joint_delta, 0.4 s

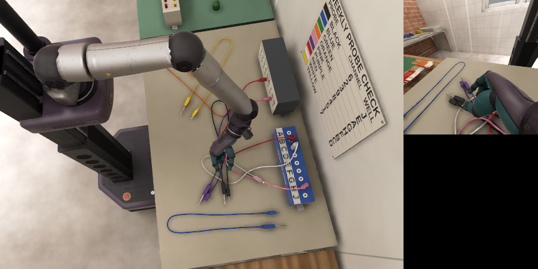R joints 7 83 -6 66 142 -71 27, 481 -256 85, 5 -67 -74, -100 -7 -1, 9, tips 15 29 124, 16 64 125, 7 43 74, -10 40 66, -22 39 60. Torso joints 930. Base. Camera 422 -491 1168, 0 33 -94, 99 -14 -5

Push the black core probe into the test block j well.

R542564526423495475510499t500500500i500500500m500500500r500500500l500500499 T499 B500500500
